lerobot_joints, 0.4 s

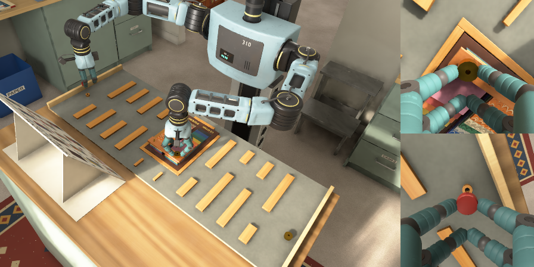R joints 108 72 -109 85 95 -88 128, 486 -451 81, 0 0 -100, -43 -90 0, 18, tips 18 -17 131, 19 17 131, -19 6 127, -19 -6 127. L joints 89 20 -88 82 -91 91 10, 510 48 65, 0 0 -100, 62 -79 0, 17, tips 19 17 130, 19 -16 131, -19 -7 127, -19 5 127. Torso joints 655. Base. Camera 1045 509 862, -58 -40 -71, -62 78 6
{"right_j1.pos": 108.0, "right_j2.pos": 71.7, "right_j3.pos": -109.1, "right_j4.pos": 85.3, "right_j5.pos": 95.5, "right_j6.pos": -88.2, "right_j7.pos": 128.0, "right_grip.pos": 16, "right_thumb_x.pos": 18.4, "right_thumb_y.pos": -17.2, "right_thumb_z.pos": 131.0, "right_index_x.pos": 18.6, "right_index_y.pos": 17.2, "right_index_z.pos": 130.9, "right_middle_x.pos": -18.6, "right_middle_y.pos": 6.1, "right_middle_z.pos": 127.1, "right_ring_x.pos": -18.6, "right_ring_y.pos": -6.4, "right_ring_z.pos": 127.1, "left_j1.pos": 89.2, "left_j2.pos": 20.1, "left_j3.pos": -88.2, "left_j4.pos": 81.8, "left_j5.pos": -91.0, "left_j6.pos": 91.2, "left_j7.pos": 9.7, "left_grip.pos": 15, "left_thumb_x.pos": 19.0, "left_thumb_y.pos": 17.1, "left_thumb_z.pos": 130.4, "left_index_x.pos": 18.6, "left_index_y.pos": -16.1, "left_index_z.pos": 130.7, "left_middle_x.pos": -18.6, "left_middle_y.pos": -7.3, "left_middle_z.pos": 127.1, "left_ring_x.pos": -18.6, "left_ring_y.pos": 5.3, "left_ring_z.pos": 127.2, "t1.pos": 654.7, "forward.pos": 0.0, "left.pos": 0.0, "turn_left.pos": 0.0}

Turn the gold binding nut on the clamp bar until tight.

{"right_j1.pos": 108.0, "right_j2.pos": 71.8, "right_j3.pos": -109.1, "right_j4.pos": 85.4, "right_j5.pos": 95.5, "right_j6.pos": -88.2, "right_j7.pos": 128.0, "right_grip.pos": 3, "right_thumb_x.pos": 18.4, "right_thumb_y.pos": -6.8, "right_thumb_z.pos": 127.8, "right_index_x.pos": 18.6, "right_index_y.pos": 0.1, "right_index_z.pos": 123.9, "right_middle_x.pos": -18.6, "right_middle_y.pos": 1.4, "right_middle_z.pos": 124.9, "right_ring_x.pos": -18.6, "right_ring_y.pos": -1.8, "right_ring_z.pos": 124.8, "left_j1.pos": 89.2, "left_j2.pos": 24.1, "left_j3.pos": -88.1, "left_j4.pos": 85.1, "left_j5.pos": -90.9, "left_j6.pos": 91.3, "left_j7.pos": -54.2, "left_grip.pos": 2, "left_thumb_x.pos": 18.8, "left_thumb_y.pos": 7.9, "left_thumb_z.pos": 127.1, "left_index_x.pos": 18.6, "left_index_y.pos": -1.0, "left_index_z.pos": 124.0, "left_middle_x.pos": -18.6, "left_middle_y.pos": -2.1, "left_middle_z.pos": 124.5, "left_ring_x.pos": -18.6, "left_ring_y.pos": 0.4, "left_ring_z.pos": 124.9, "t1.pos": 654.7, "forward.pos": 0.0, "left.pos": 0.0, "turn_left.pos": 0.0}
